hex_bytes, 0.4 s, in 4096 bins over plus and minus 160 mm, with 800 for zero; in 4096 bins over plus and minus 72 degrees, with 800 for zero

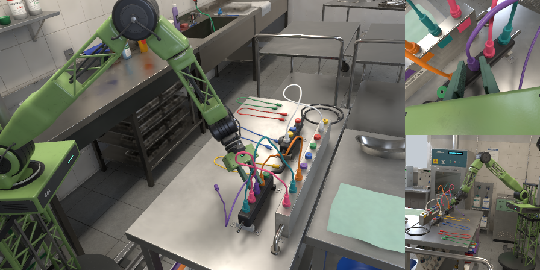R 96 735 809, 38 64 -66, -87 0 -50, 28. Base. Camera 829, -6 53 85, 99 12 0

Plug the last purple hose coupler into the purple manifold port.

7F780276A7FF7F67FFBA0800800800
